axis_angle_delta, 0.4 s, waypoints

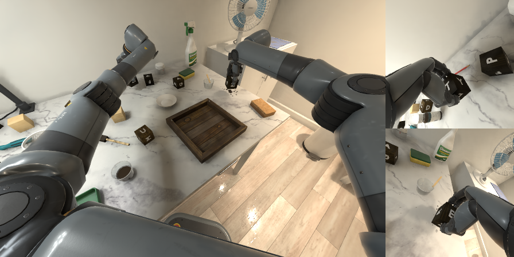R 798 -47 91, 0 0 -100, 95 30 0, 47, tips 17 13 124, 26 76 125, 6 77 125, -13 42 59. L 704 499 91, -26 14 -95, -44 -90 -1, 47, tips 17 -13 124, 26 -77 125, 6 -76 125, -13 -42 59. Base. Head 13 50. Camera 126 17 442, 63 14 -76, 22 -98 0

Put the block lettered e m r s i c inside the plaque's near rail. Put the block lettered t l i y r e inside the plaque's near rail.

right position: -7.3 -0.4 3.3; rotation: -0.02 0.03 1.00 8.3; gripper: 3.1; thumb: 0.1 1.1 -0.1; index: 0.0 -0.6 -0.1; middle: 0.0 -0.4 -0.1; ring: 0.0 0.1 -0.2
left position: -4.3 -4.1 6.5; rotation: 0.03 -0.09 -1.00 2.2; gripper: 3.1; thumb: 0.0 -0.9 -0.1; index: 0.0 0.5 -0.1; middle: 0.0 0.5 -0.1; ring: 0.0 0.0 -0.2
base: 0.0 0.0 0.0
